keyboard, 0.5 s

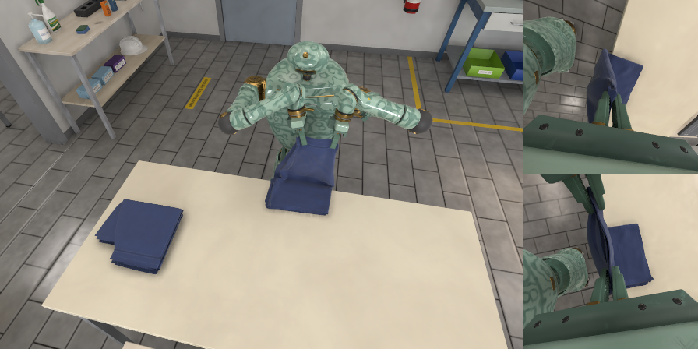R 153 859 937, 26 94 -22, -22 -17 -96, 8. L 267 858 912, -16 98 -15, -14 -17 -98, 8. Base. Camera 1106, -2 75 66, 100 3 0

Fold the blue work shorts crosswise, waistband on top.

R> a2 f34 s37 i4 q1 l1 x1 L> a1 f35 s37 i4 e1 l1 x1
